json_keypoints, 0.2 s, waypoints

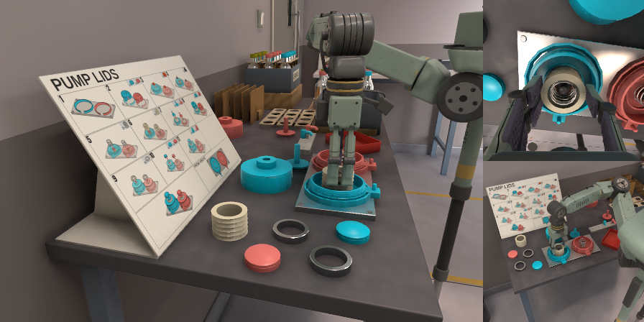R 549 173 59, 0 0 -100, -14 -99 0, 58. Base. Camera 712 797 315, 4 -94 -35, -100 -3 -2
{"arm": {"points": [549.4, 173.4, 178.5, 554.7, 211.9, 58.5, 544.0, 134.9, 58.5]}, "base": [0.0, 0.0, 0.000]}

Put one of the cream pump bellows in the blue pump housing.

{"arm": {"points": [549.5, 173.3, 178.3, 555.5, 217.9, 58.4, 543.2, 128.9, 58.3]}, "base": [-0.1, 0.1, 0.000]}
